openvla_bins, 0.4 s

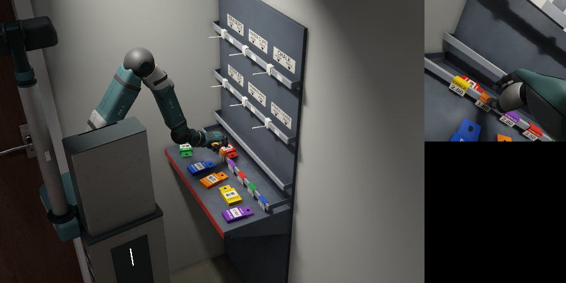R 25 35 2086, 24 61 76, 87 -48 11, 5, tips 19 44 122, 21 86 125, 6 43 74. Base. Camera 1287, -3 -82 -57

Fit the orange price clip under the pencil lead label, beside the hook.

132 138 137 128 128 128 15 128 128 128 128 128 128 128 128 128 128 128 128
